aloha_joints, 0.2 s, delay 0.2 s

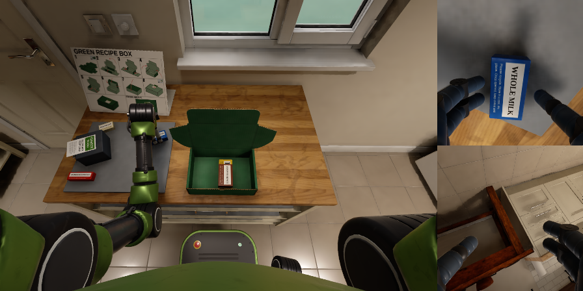R joints -3 -53 105 21 -98 106, -127 -236 705, -76 -35 -55, 17 -92 36, 79, tips 0 -49 145, 12 48 146, -12 47 147. L joints 5 11 103 -11 -76 -164, 577 287 869, -1 1 -100, 93 37 0, 60, tips 0 38 145, 12 -39 147, -12 -39 147. Torso joints 608. Base. Head 0 60. Camera 98 0 1597, 50 0 -87, 0 -100 0
[0.088, 0.185, 1.804, -0.198, -1.322, -2.868, 0.47, 0.000, 0.038, 0.145, 0.012, -0.039, 0.147, -0.012, -0.039, 0.147, -0.046, -0.917, 1.831, 0.362, -1.707, 1.848, 0.63, 0.000, -0.049, 0.145, 0.012, 0.048, 0.146, -0.012, 0.047, 0.147, 0.608, 0.000, 0.000, 0.000, -0.001, 1.046]

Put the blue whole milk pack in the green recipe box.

[0.089, 0.171, 1.776, -0.201, -1.277, -2.859, 0.48, 0.000, 0.040, 0.145, 0.012, -0.038, 0.147, -0.012, -0.038, 0.147, -0.046, -0.916, 1.831, 0.362, -1.706, 1.848, 0.63, 0.000, -0.049, 0.145, 0.012, 0.047, 0.147, -0.012, 0.047, 0.147, 0.608, 0.000, 0.000, 0.000, -0.003, 1.046]
